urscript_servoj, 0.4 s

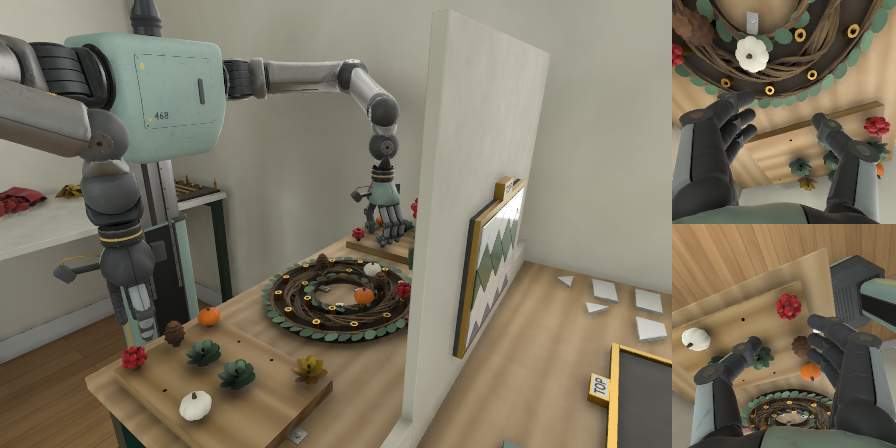R joints 106 66 -127 131 -68 -10 -9, 366 -318 95, 1 1 -100, -94 34 0, 54, tips 0 -36 145, 23 35 147, 0 36 147, -23 35 147. L joints 94 42 -110 94 -71 2 112, 546 256 101, 1 0 -100, -87 49 -1, 66, tips 0 43 145, 23 -41 146, 0 -41 147, -23 -41 147. Torso joints 817. Base. Camera 937 -606 470, -49 80 -34, 85 52 0
servoj([1.8515, 1.1434, -2.2251, 2.2800, -1.1842, -0.1709, -0.1627]) # right
rq_move(146) # right
set_thumb([0.000, -0.036, 0.145]) # right
set_index([0.023, 0.035, 0.147]) # right
set_middle([0.000, 0.036, 0.147]) # right
set_ring([-0.023, 0.035, 0.147]) # right
servoj([1.6399, 0.7410, -1.9259, 1.6388, -1.2475, 0.0273, 1.9574]) # left
rq_move(121) # left
set_thumb([0.000, 0.043, 0.145]) # left
set_index([0.023, -0.041, 0.146]) # left
set_middle([0.000, -0.041, 0.147]) # left
set_ring([-0.023, -0.041, 0.147]) # left
set_torso([0.817])
set_base([0.000, 0.000, 0.0000])

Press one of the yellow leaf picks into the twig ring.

servoj([1.8492, 1.1251, -2.2202, 2.2715, -1.1860, -0.1589, -0.1527]) # right
set_thumb([0.000, -0.036, 0.146]) # right
set_ring([-0.023, 0.034, 0.147]) # right
servoj([1.6364, 0.7440, -1.9290, 1.6258, -1.2429, 0.0322, 1.9440]) # left
set_thumb([0.000, 0.042, 0.145]) # left
set_middle([0.000, -0.042, 0.147]) # left
set_base([-0.010, -0.026, -0.0004])
